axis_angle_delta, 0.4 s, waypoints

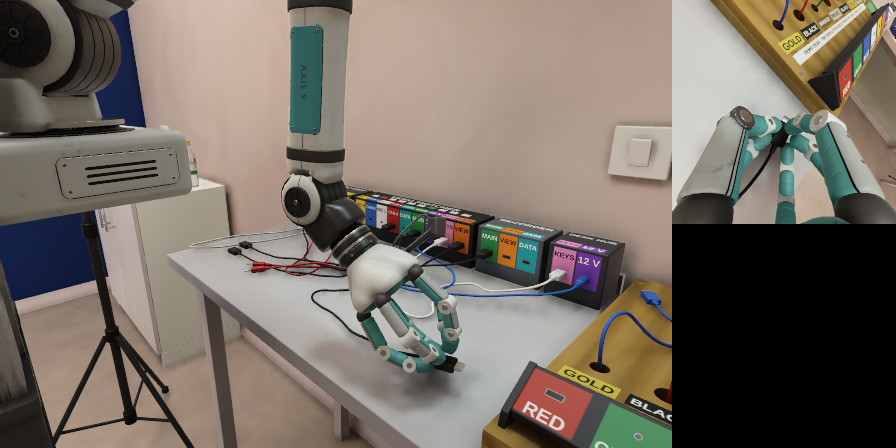R 341 -364 53, 18 -71 -68, -97 -3 -22, 21, tips 0 -19 143, 14 -5 142, 9 13 142, -9 20 144, -19 -11 144. Base. Camera -31 -608 350, 62 72 -29, 75 -66 -3

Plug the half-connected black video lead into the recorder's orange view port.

position: 2.9 1.2 5.6; rotation: 0.00 0.00 1.00 14.5; gripper: 1.7; thumb: 0.0 0.0 0.0; index: -0.1 0.0 0.0; middle: 0.0 0.0 0.0; ring: 0.0 -0.7 -0.2; little: 0.3 0.6 -0.2
base: 0.0 0.0 0.0
